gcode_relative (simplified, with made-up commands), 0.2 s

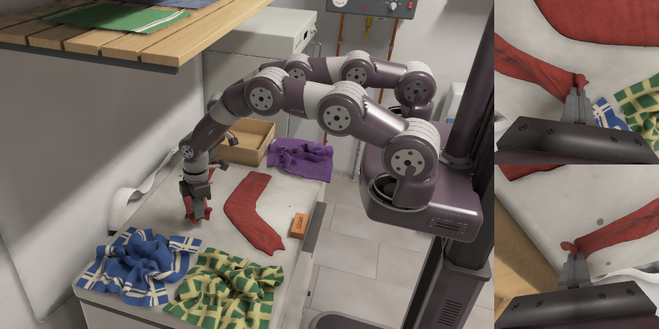R 660 -123 50, 20 -3 -98, 16 99 0, 4. L 567 152 52, -1 1 -100, -70 71 1, 4. Base. Camera 142 968 812, 27 -79 -54, -94 -34 2

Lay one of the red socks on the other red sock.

T1 G91 G1 X-10.9 Y3.2 Z10.5 A0.2 B1.1 C0.4 S0.0
T2 G91 G1 X-12.8 Y1.1 Z9.5 A-0.1 B-0.2 C0.7 S2.8
